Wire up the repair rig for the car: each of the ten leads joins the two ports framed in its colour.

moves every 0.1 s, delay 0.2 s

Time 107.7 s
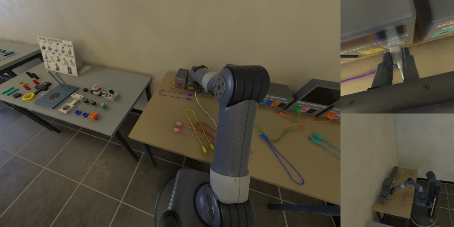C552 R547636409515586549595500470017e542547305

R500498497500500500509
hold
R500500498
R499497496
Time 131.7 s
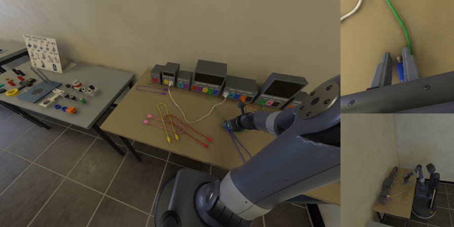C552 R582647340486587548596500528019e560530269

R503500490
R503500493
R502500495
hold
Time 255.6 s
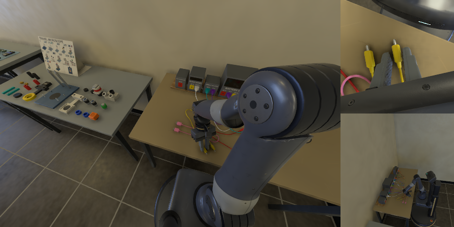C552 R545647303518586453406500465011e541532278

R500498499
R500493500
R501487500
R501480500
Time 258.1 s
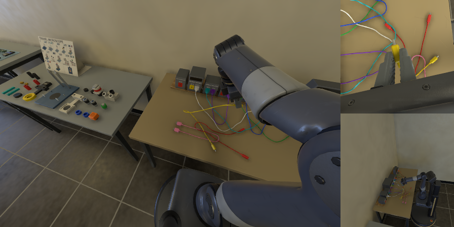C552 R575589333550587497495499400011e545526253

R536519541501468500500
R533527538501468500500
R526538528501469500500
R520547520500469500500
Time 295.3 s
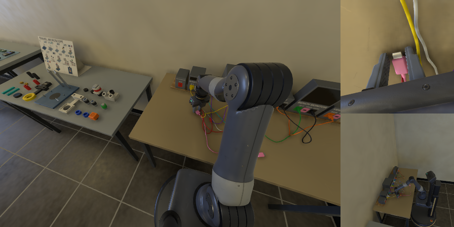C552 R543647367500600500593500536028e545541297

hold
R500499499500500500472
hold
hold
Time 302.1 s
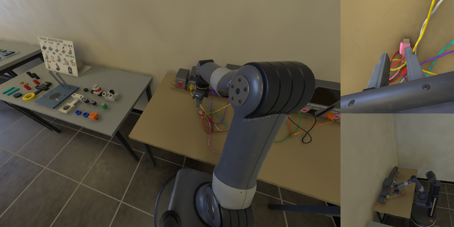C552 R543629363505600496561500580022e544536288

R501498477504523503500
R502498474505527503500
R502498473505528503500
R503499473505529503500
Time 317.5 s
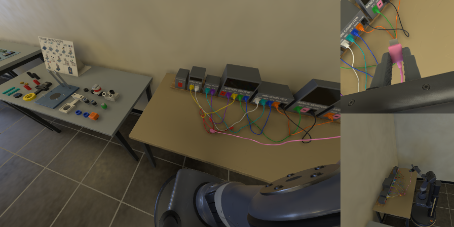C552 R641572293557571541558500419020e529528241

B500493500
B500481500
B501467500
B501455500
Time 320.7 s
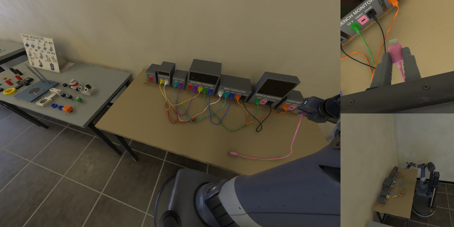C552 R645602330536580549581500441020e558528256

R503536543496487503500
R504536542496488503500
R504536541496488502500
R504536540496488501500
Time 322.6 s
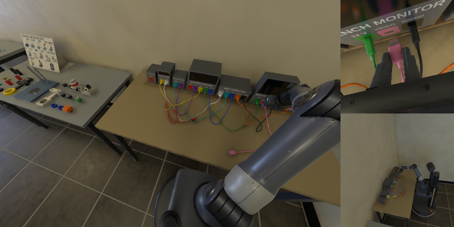C552 R650636368515587547595500470020e587548288

hold
R500498503499500500500
R500498507498501501500
R500499507
R501499505
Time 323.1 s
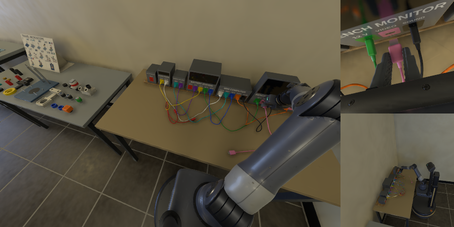C552 R650636370514588545595500469020e587548289

R502499504
R502499504
R502500507501500499500
R503500510
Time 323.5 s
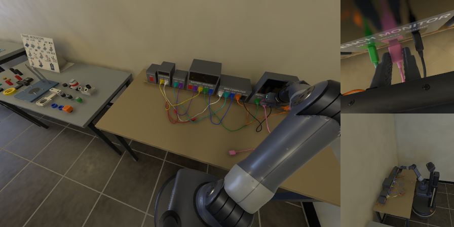C552 R650636372514588545595500469020e588550291

R504500511502500499500
R504500512
hold
hold
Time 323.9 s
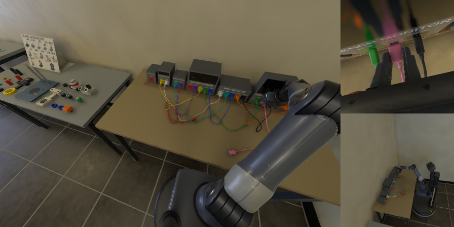C552 R651636374514588545595500470020e589551293

R502500504
R501500501501500499500
R500499500
R499499498
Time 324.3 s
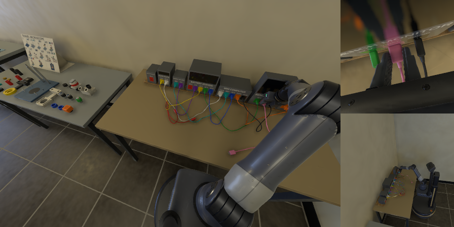C552 R651636374515588545595500470020e589551292

hold
hold
R499499499500500501510
R499499498500500501509
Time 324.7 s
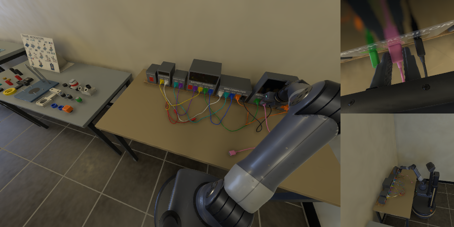C552 R651636373515588546595500469020e588550291

R500499498500500500500
hold
R499498499
R498492496
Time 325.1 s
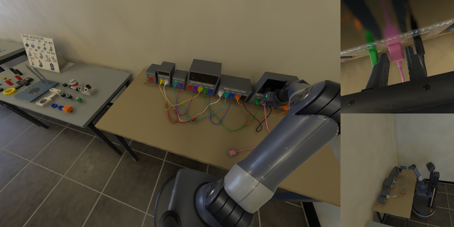C552 R651636373515588546595500469029e588550291

R496485491
R490481480500496500500
R482481470500490500500
R474486466501481500500
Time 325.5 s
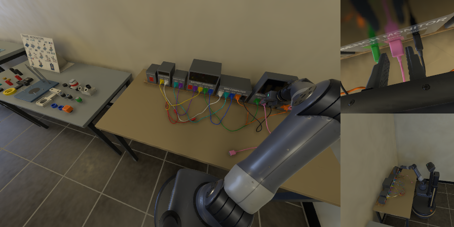C552 R648631369513588546596500472029e586546287

R469494466500473500505
R467498467500469501500
R466498468500468501500
R466499468500468501500
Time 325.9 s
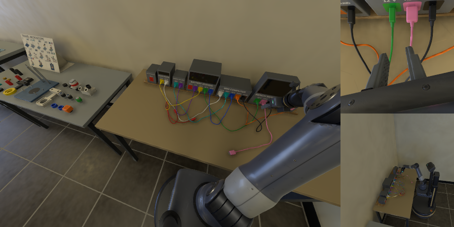C552 R634627353494588548599500513034e581539277

R467500467500468501500
R467500467500468501500
R467499466500469501500
R467499466500468501500
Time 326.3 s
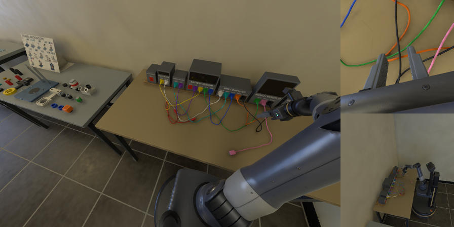C552 R622627341475587542585500552034e578536272

R468499466500468501500
R469500465500468501500
R469499465500468501500
R469500465499469501500
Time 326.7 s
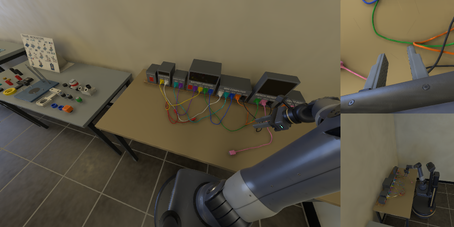C552 R608627326458587526552500586034e574533268

R470501465499469500500
R470503465500468501500
R470505466500468501500
R472511469500473501500
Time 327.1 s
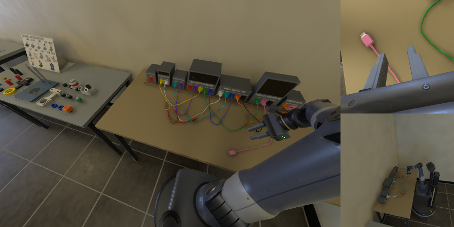C552 R594628311450587504507500600034e568531265

R474516473500478500500
R481518483500487500500
R488516492499495500500
R495510497
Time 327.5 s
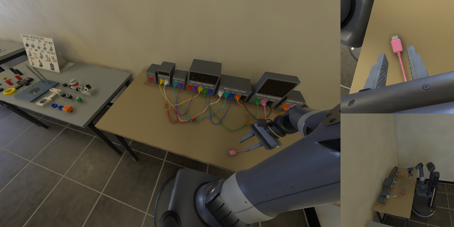C552 R583635300452587487474500597034e564530264

R499503499500500500500
hold
hold
R500500500
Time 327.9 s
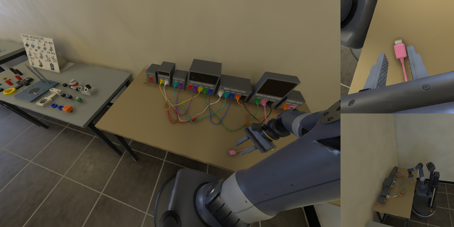C552 R582637299452587487474500596034e564530265

hold
hold
R500501500
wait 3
R498509500500503500500
R496518500500506500500
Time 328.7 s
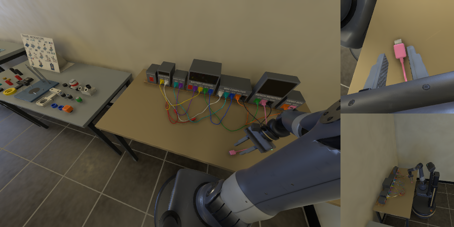C552 R582637299452587487474500596034e565530265

R496519499
R497516499
R498513499
R499509500
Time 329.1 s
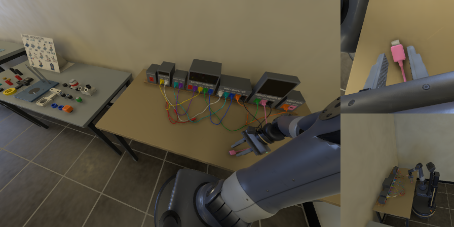C552 R580645299451586489479500598034e568531268

R500504500
hold
hold
R500500499500500500466
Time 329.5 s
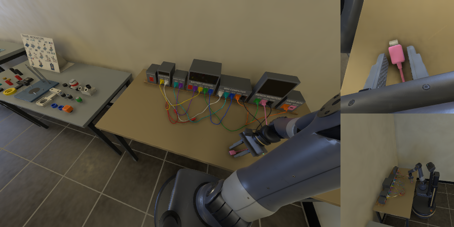C552 R580647299451586489479500598034e569532269

hold
hold
R500500500
R500499500
R500494500
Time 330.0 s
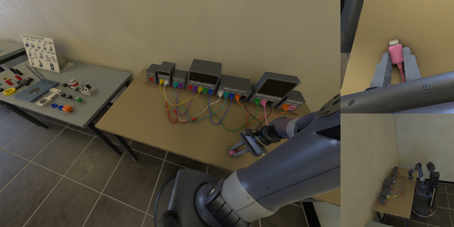C552 R580647299451586489479500598020e569532269

R500487500
R500480500
R500477500
R500485499
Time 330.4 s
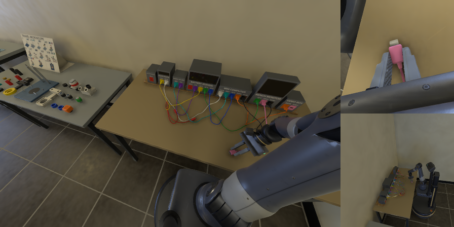C552 R580643299451587489479500598020e566531266

hold
R500499500
hold
R500498500
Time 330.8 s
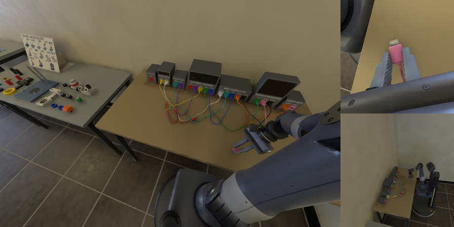C552 R580638299451587489479500598020e564530264

R501492500501501500500
R505484501501502500500
R517478506500507500500
R529477512499514500500
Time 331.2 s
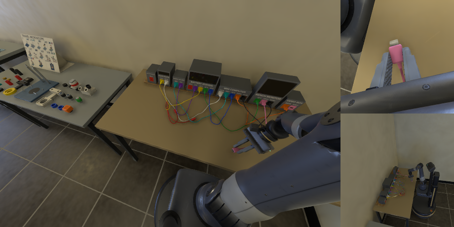C552 R581635299451587491480499598020e563529263

R541484517500522500500
R550491520500528500500
R553496521500530500500
R554499521500531500500
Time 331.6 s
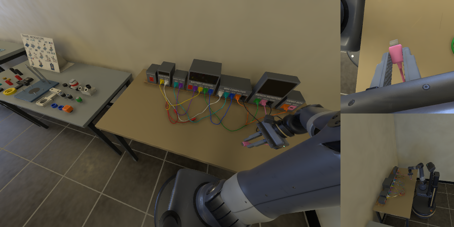C552 R595628305450587503505500600020e569531263

R554501521500532500500
R556501521500532500500
R556500521501531499500
R556500521501531499500
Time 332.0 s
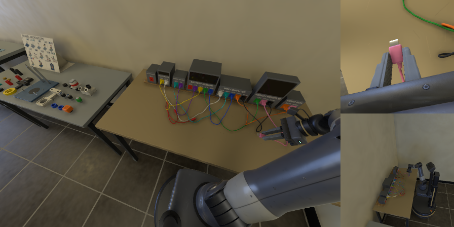C552 R619627314456586525550501587020e582536266

R556501521500532499500
R556501521500532499500
R557500521500532499500
R557500520501531499500
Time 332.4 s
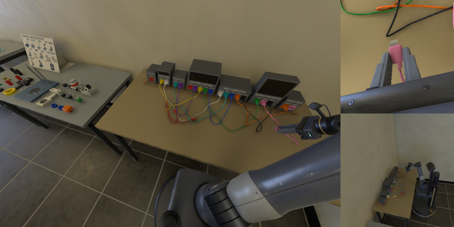C552 R643627323472586542584500555020e591542268

R556501521501531499500
R554503524500532499500
R551507530500532499500
R545510535500530499500
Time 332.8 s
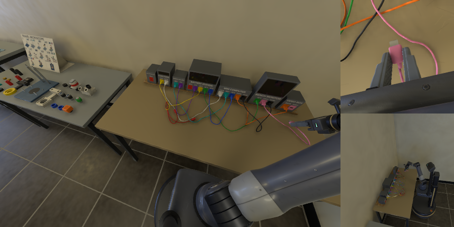C552 R668627332494586551599501511020e600549271

R533514540500522499500
R520515541501514499500
R511512533501507499500
R506507523
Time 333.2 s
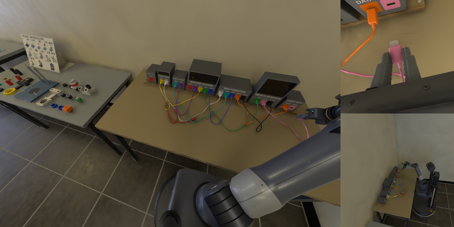C552 R685632347513586549596501474020e607560281

R502503512500500499500
hold
hold
hold
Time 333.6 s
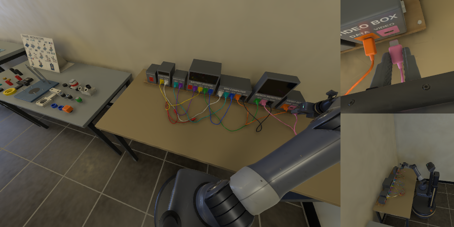C552 R688635356515586549595500470020e609564285

hold
hold
R499498499
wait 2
R499499499
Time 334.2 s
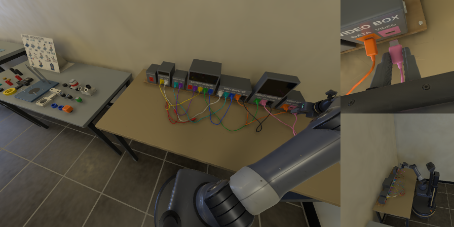C552 R688635355515586549595500470020e609564285

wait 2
R500499504499500500500
R500500508498500500500
R500501508498500500500
R501500505
R501499504
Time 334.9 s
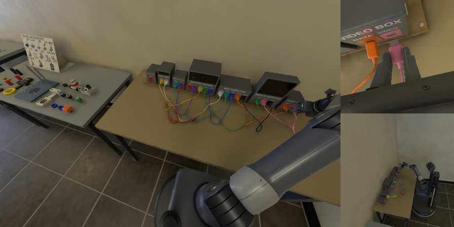C552 R688635358515587548595500470020e609566287

R501498505
R501499507
R502499509501500500500
R503499510
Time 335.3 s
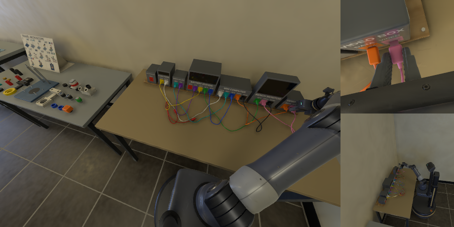C552 R689635360515587547595500470020e610569288

R503500510502500499500
hold
hold
R501499504
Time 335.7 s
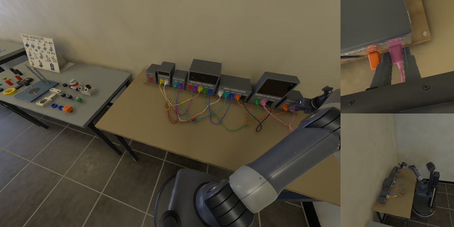C552 R689635362514587547595500470020e611571290

R500499501501500499500
R500499499
R499499498
hold
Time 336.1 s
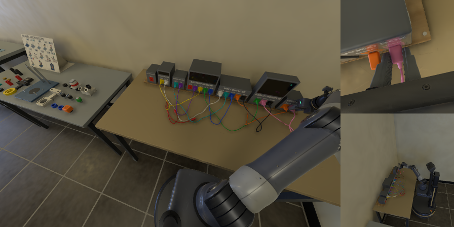C552 R689635361515587547595500470020e610570289

hold
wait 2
R499499498500500500510
R499499498500500500509
hold
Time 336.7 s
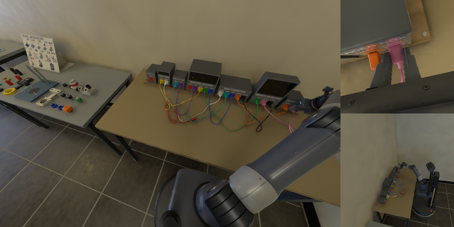C552 R689635361515587548595500470020e610569288

hold
R499495498
R498490495
R496485489
